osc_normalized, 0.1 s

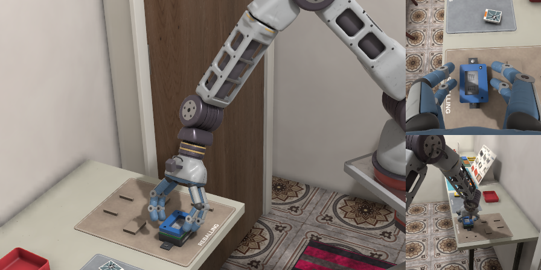R 913 -87 48, 47 31 -83, 54 -84 0, 67, tips 18 -42 147, 18 41 147, -18 42 147, -18 -42 147. Camera 1392 1053 970, -38 -78 -49, -89 46 -4

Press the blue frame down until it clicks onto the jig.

[0.000, 0.000, 0.031, 0.000, 0.000, 0.000, -0.08, 0.000, 0.000, 0.000, 0.000, 0.000, 0.000, 0.000, 0.000, 0.000, 0.000, 0.000, 0.000]
